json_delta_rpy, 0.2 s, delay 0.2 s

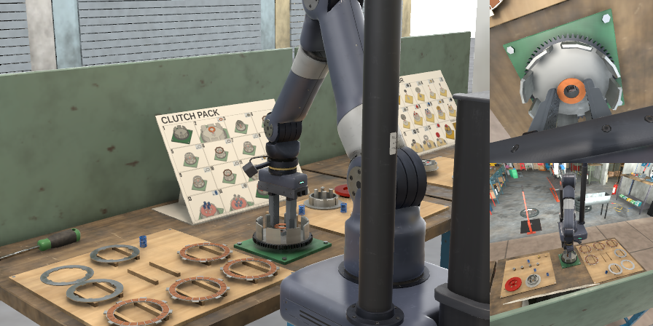R 417 -59 919, 1 0 -100, 99 13 1, 37. Base. Camera -747 916 1422, 78 -58 -23, -60 -80 -2

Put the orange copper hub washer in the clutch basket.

{"arm": {"position": {"x": -0.4, "y": -0.1, "z": -5.6}, "rotation": {"roll": 0.2, "pitch": -0.4, "yaw": 0.0}, "grip": 0.25}}
